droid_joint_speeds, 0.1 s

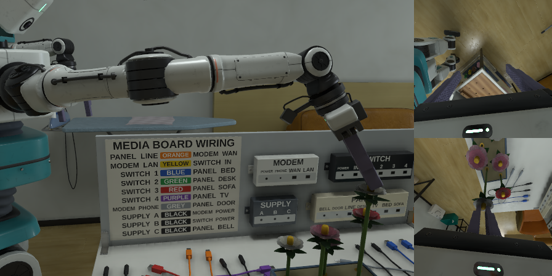R joints 123 77 -122 44 -100 67 -151, 424 -847 308, 25 -46 -85, 88 48 0, 13. L joints 112 59 -95 121 109 -88 -10, 381 205 314, 5 -14 -99, 95 30 0, 128. Torso joints 400. Base. Camera -272 -1004 538, 74 63 -23, 65 -76 2

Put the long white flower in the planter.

[-0.06, 0.01, 0.00, 0.00, 0.03, -0.05, 0.01, 1.00, 0.00, 0.00, 0.00, 0.00, 0.00, 0.00, 0.00, 0.00, 0.000, 0.000, 0.000, 0.00]
